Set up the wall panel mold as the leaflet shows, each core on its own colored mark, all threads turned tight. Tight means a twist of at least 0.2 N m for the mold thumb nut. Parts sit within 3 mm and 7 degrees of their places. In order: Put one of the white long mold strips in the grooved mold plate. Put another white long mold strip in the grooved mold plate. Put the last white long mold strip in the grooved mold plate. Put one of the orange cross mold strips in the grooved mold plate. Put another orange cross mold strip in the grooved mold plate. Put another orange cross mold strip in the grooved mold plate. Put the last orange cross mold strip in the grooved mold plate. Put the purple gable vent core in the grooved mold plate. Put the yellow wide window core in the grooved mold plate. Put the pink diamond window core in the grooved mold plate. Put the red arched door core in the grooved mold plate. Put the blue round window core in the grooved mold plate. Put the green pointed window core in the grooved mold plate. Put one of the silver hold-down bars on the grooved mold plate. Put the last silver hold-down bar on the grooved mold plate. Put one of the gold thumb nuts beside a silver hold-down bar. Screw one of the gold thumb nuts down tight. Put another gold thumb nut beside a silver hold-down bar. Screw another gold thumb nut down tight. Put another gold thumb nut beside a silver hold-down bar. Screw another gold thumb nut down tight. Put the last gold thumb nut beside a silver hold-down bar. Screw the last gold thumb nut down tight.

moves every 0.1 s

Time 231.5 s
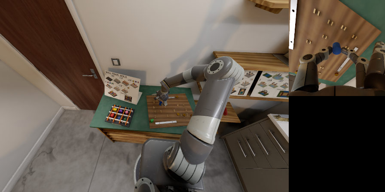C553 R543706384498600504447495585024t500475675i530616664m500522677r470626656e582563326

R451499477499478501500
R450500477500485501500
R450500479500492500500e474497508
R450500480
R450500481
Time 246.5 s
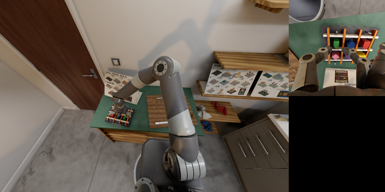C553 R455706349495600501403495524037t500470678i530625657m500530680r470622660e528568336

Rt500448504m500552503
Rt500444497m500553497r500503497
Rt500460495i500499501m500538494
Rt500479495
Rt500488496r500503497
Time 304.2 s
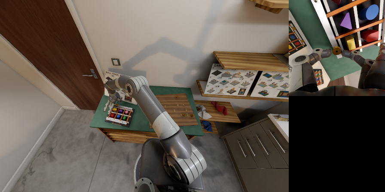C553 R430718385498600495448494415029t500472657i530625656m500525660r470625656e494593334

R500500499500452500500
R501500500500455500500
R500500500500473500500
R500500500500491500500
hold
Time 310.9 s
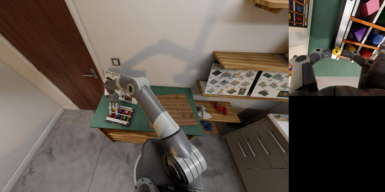C553 R431718385500600494497494400026t500474658i530625657m500523660r470623658e496597336

R500503500500500500500
R500501500500499500500t500499500m500495500
R500501499500500500500t500503498i500497503m500492496r500499500
R500501500500502500500t500508495i500493506m500484491r500496503
Rt500514493i500493506m500479487r500493506
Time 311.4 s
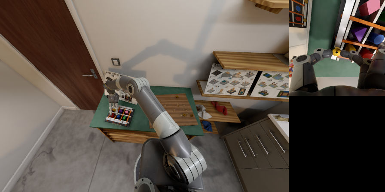C553 R430719384500600494495494400020t500476657i530621660m500520659r470617663e495597336

Rt500513494i500492506m500480489r500493505
Rt500514493i500492506m500478488r500495504
Rt500514493i500492506r500495503
Ri500508494r500507495
Ri500512491
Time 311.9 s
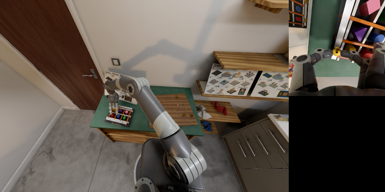C553 R430719385500600495495495400020t500477657i530617664m500520659r470615665e495597336

Ri500510492r500509493
Ri500505495r500505496
Ri500505496r500505496
Rr500505496
Rr500505496
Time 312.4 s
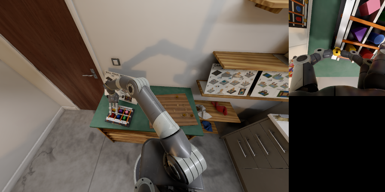C553 R430719385500600495495495400020t500477657i530625656m500520659r470622659e495597336

hold
hold
hold
R500501500499521500500
R500501500499542500500
R500501500500549500500
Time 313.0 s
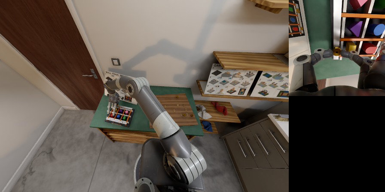C553 R430719385499600494465494407020t500477657i530627655m500520659r470624658e495596335

R500501500500549500500
R500500500500549500500e492490492
R500500500500548500500
R500501500500548500500
R500501500500548500500
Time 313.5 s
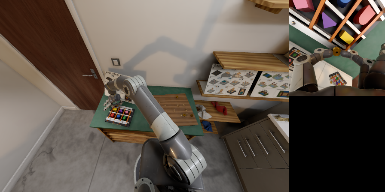C553 R430719385495600498404494474020t500477657i530627655m500520659r470624658e491591331

R500500500500548500500
R500500500500548500500
R500500500500549500500
R500500500500548500500
R500500500500548500500e482499483
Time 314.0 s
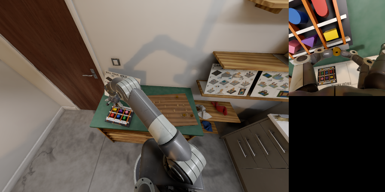C553 R431719385495600503422495563020t500477657i530627655m500520659r470624658e484588324

R500500500501545500500
R499500500501527500500
R499500501500509500500
hold
hold
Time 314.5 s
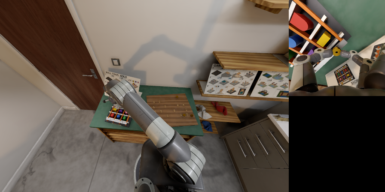C553 R430719385497600505457495590020t500477657i530627655m500520659r470624658e479589320

R500498500t500511495i500500501m500483491r500503497
R500496500501495500500t500504498m500494497r500501499
R500496500500478500500t500499500m500501500r500500501
R500497500500460500500t500498500i500501499m500502500r500500501
R500499501500452501500t500496500i500501499m500504500
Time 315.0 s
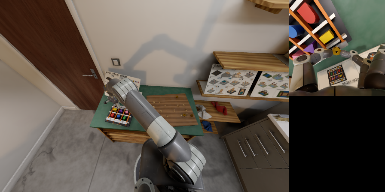C553 R431718385496600504430494571021t500476658i530626656m500520660r470623658e482587322

R500500500500452500500t500496500i500501499m500504500
R500500500500452500500
R500500499499452500500t500499500i500499501m500502500r500500499
R501500500500452500500i500499501
R500500500500452500500i500499501r500501499
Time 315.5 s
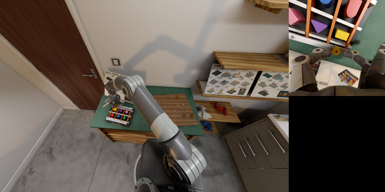C553 R430718385494600499401494486028t500473657i530626656m500524660r470621660e491589330

R500500499500452500500i500499501
R500500500500452500500r500503497
R501500500500452500500r500504496
R501501500500452500500r500504496
R500500500500452500500
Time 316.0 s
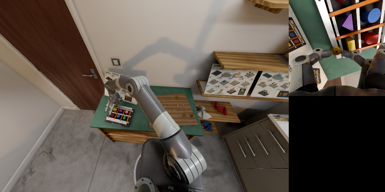C553 R431718385497600495454494412029t500473658i530625657m500525660r470620661e495594335

R500500499500455499500
R500500500500472500500
hold
hold
hold
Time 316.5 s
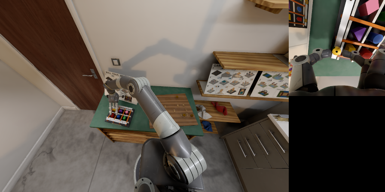C553 R431718384500600494495494400029t500473658i530625657m500525660r470621660e496597336

R500502500t500504500m500496500r500504496
R500504500t500505500
R500503500500499500500m500496500
R500501500t500499500m500499500r500504496
R500501499500501500500t500503498i500498502m500492496r500503498
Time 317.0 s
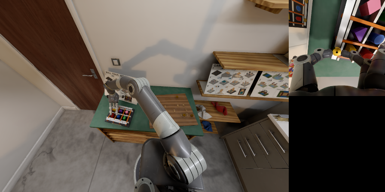C553 R430719385500600494496494400023t500476658i530625657m500522660r470620661e496598336

R500501499500502500500t500508496i500494505m500484492r500499501
Rt500513493i500491508m500478488r500495504
Ri500492507m500480489r500492507
Rt500515493i500492506m500479489r500492506
Ri500492506r500492505
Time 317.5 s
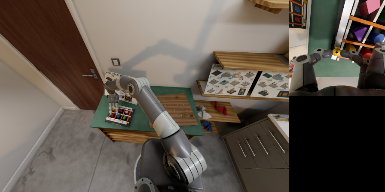C553 R430719384500600494494494400020t500476657i530615665m500520659r470614666e496597336

Ri500505496r500505496
Ri500505496r500505496
Rm500478488
Ri500505496r500505496
Ri500509493r500505496
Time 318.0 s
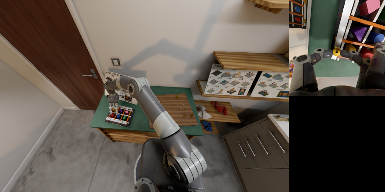C553 R430719384500600494494494400020t500477658i530616664m500520659r470611668e496597336

Ri500509493
Rr500505496
hold
R500501500
hold
hold
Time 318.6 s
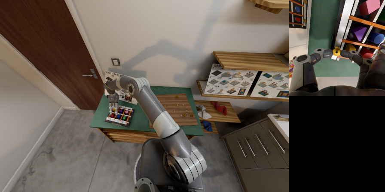C553 R430719385500600494494494400020t500477658i530625657m500520659r470614666e496597336

R500501500500521500500
R500501500500542500500
R500501500500549500500
R500501500499549500500e492492492
R500501500499549500500
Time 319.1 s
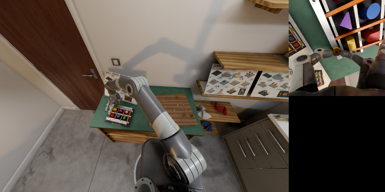C553 R430719385496600495432494427020t500477658i530625657m500520659r470614666e494594334

R500501500500548500500
R500501500500548500500
R500501500500549500500
R500501500500549500500
R500501500500548500500
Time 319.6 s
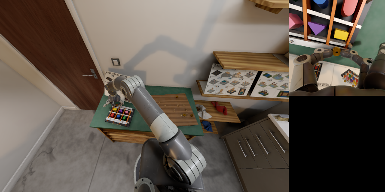C553 R430719385494600500401494513020t500477658i530625657m500520659r470614666e488589328

R500501500500548500500
R500501500500548500500
R500500500500548500500
R500500500500545500500
R499500500500527500500
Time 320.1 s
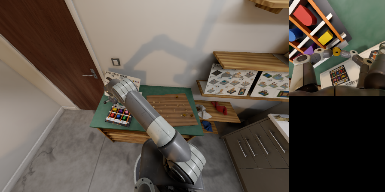C553 R431719385497600505450494587020t500477658i530625657m500520659r470614666e480588321

R499500500500508500500
hold
hold
R499498500t500507497i500501499m500488495r500503498
R499496500500496500500t500499500i500501500m500499500r500501500
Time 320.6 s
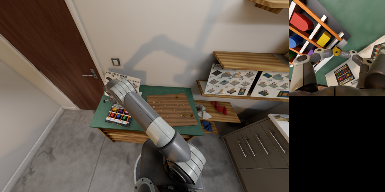C553 R431719385497600505456494590020t500476658i530625656m500519660r470615665e480588320

R500497500500479500500t500498500m500501500
R500498500500460500500t500497500i500499501m500504500r500499501
R501500501500453500500t500496500m500505500
R500500501500452500500t500497500i500500499r500503497
R500500499500452500500i500502498r500507494
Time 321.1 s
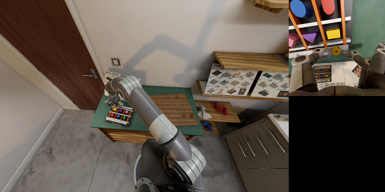C553 R430718385495600501406494533028t500473658i530622659m500524660r470615665e486588326

R500499499500452500500i500503497m500501500r500508493
R501500500500451500500i500503497r500508494
R501500500500452500500i500504496m500501500r500505496
R500500500499452500500t500501500
R500500500499452500500i500503497r500501499
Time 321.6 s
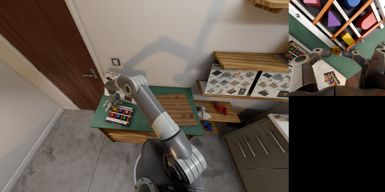C553 R430718385496600496418494443029t500472658i530622660m500525660r470625657e493592333

R501501500500452500500
R500500500500452500500
R500500500500452500500r500503498
R500500499500455500500i500503497
R500500500500473500500r500502498
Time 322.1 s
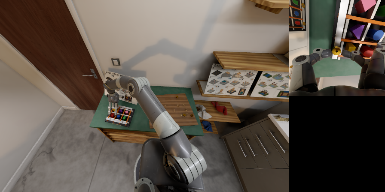C553 R430718384500600494491494401029t500473658i530620661m500525660r470624657e496596336

R500500500500492500500
R501500500500499500500i500503497
hold
Ri500503497
R500500500t500504500i500506495m500496500
R500502500t500505500m500495500
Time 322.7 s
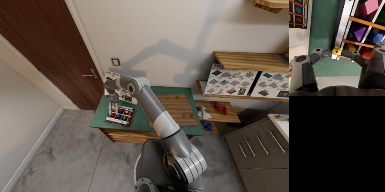C553 R431718385500600494494494400027t500474658i530619662m500525660r470625657e496597336

R500504500
R500503500t500503500i500503497m500495500
R500502499500499500500t500500499m500496498
R500502499500500500500t500500499i500499501m500495498r500496503
R500502499500502500500i500499501r500495505
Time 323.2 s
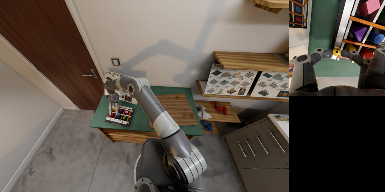C553 R430719385500600494494494400021t500476657i530622660m500521659r470624658e496597336

Ri500499501r500494505
Rm500497499
hold
Rt500502500i500499501r500498501
Ri500505496r500507494
Rr500509493
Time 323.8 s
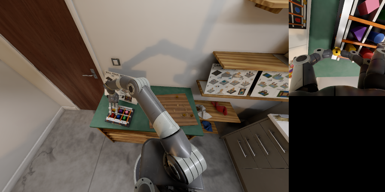C553 R430719384500600494493494400021t500476657i530621660m500520659r470618662e496597336

hold
Ri500505496
Rr500502498
Ri500502498
hold
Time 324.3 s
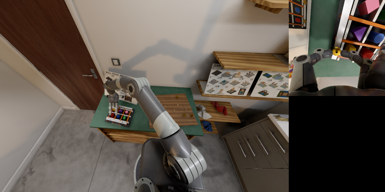C553 R430719385500600494493494400021t500476657i530627655m500520659r470626656e496597336

hold
hold
hold
R500502500500521500500e496497497
R500502500500542500500
R500501500500549500500
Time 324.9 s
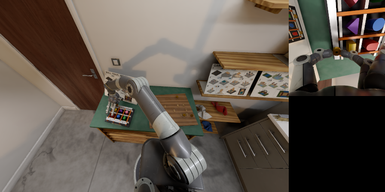C553 R430719385498600495454495411021t500476657i530627655m500521659r470626655e495596335

R500501500499549500500
R500501500500549500500
R500502500500549500500
R500502500500549500500
R500501500500549500500
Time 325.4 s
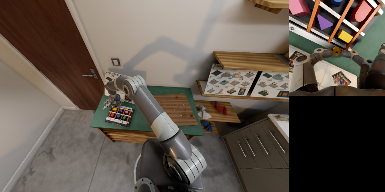C553 R430719385495600499401494485021t500476657i530627655m500521659r470626655e491591331

R500501500500549500500
R500501500500549500500
R500501500500549500500
R500502500500549500500e482498483
R500502500500549500500
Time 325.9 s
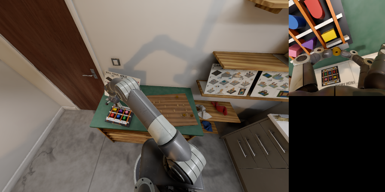C553 R430719385496600503430495571021t500476657i530627655m500520659r470626655e484588324

R500501500501545500500
R500501500501528500500
R500501500500510500500
hold
hold
R499499500t500501500m500499500r500501499
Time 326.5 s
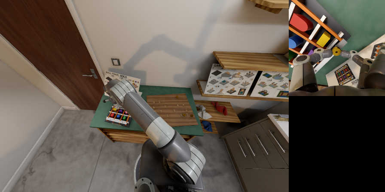C553 R431719385497600505458494591021t500476657i530627655m500520659r470626655e479588320

R500497500500496500500t500500499m500499500r500501500
R500498500500479500500t500498500m500502500
R500499500500461500500t500497500m500504500
R500499501500453500500m500504500r500503498
R500499501500451500500i500499501m500503501r500504497
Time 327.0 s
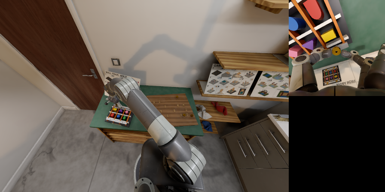C553 R430718385495600503420494559025t500474657i530627655m500523659r470622659e484588324

R500500500500451500500i500498502r500503497
R500500499500452500500t500499501
R500500499500452500500m500501500
R501500500499452500500
R501500500499452500500
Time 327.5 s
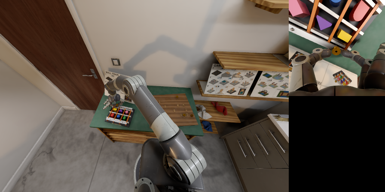C553 R430718385495600498405494469029t500472658i530625657m500525660r470622659e492591332

R500500500500452500500r500504496
R500501500500452500500
R500500499500452500500
R501500500500452500500
R500500500500455500500
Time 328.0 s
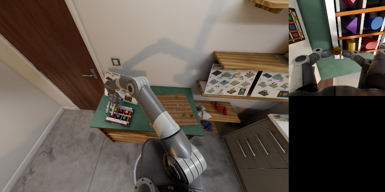C553 R431718384499600494469494405029t500472658i530625657m500525660r470622659e496596336

R500500500500473500500
R500500500500491500500
hold
hold
R500503500t500505500m500496500r500503498
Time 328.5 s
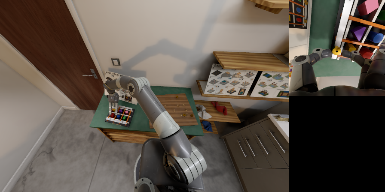C553 R431718385500600494493494400029t500472658i530625657m500525660r470622659e496597336

R500504500m500495500
R501503500t500505500m500495500
Rt500499500m500499500
Rt500503498i500498502m500492496r500498502
R500501500500502500500t500509495i500495505m500483491r500493506
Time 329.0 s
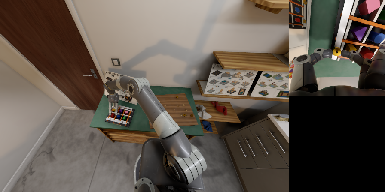C553 R431719385500600494493494400022t500476658i530625657m500521660r470624657e496598336

Rt500514492i500491507m500477487
Rt500513493i500492507m500479488r500492506
Rt500514493i500492506m500478488r500492506
Ri500492506r500492506
Ri500508493r500508494
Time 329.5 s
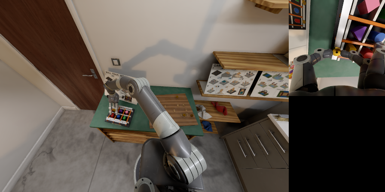C553 R430719385500600494491494401020t500477657i530613667m500520659r470613667e496598336

Ri500510492r500512490
Rr500510492
Ri500507494r500505496
Rr500505496
Rr500505496
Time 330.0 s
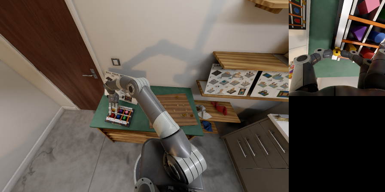C553 R430719385500600494491494401020t500477657i530625657m500520659r470624658e496598336

Rr500502498
hold
hold
hold
R500500500500521500500
R500500500500542500500
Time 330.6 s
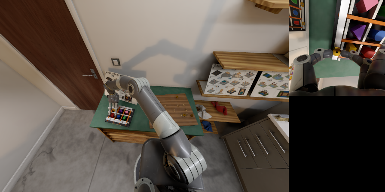C553 R430719385499600495478495403020t500477658i530626656m500520659r470626656e496597336

R500500500500548500500
R500500500499548500500
R500500500499549500500e492491491
R500500500500549500500
R500500500500548500500
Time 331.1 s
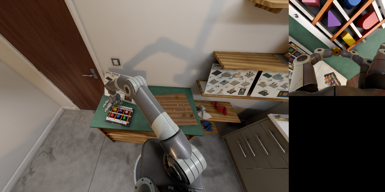C553 R430719385495600497408494460020t500477658i530626656m500520659r470626656e492592332

R500500500500548500500
R500500500500548500500
R500500500500548500500
R500500500500548500500
R500500500501548500500
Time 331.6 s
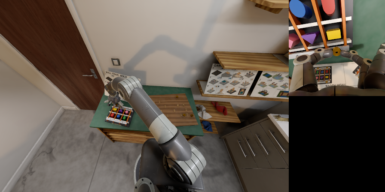C553 R431719385495600502414495550020t500477658i530626656m500520659r470626656e486589326

R500500500501548500500
R499500500500545500500
R499500501500527500500
R499500501500508500500
hold
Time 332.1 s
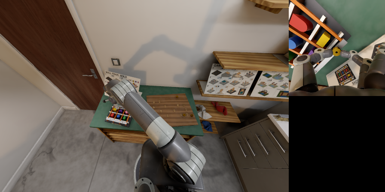C553 R431719385497600505460495591020t500477658i530626656m500520659r470626656e480589320

hold
R500498500t500507497m500488495
R500496500501496500500t500501500m500499500
R500496500500477500500t500498500m500501500
R500498500500456500500t500497500m500503500
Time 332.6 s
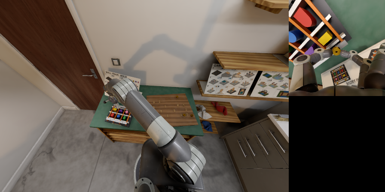C553 R431718385496600504438494579020t500476658i530626656m500520660r470626656e481588321

R501500500500448500500t500495500m500505500
R501500500500448500500
R500499500500448500500t500498500i500499500m500503500r500499501
R500500499500449500500i500499501m500502500
R501501499499450500500
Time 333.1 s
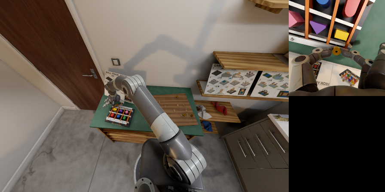C553 R430718384494600499401494490029t500472658i530625656m500525660r470625656e491589330

R501501500499451500500
R500500501500451500500
R500500500500451500500
R500500499500451500500e511512511
R501500499500449500500e519516516
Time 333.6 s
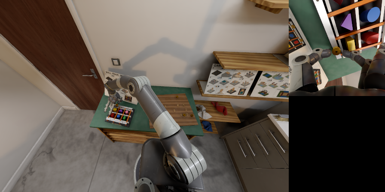C553 R431718384498600495452494412030t500472658i530625657m500525660r470625657e497595336

R501501499500447500500e521522518
R501500501500446500500e520525517
R500499501500457500500e515521512
R500500501500479500500
hold
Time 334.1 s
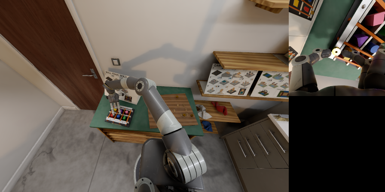C553 R431718384502600494522494403030t500472658i530625657m500525660r470625657e505604343

hold
hold
R500504500t500506500m500495500
R500507500
R500505499500499500500m500495500
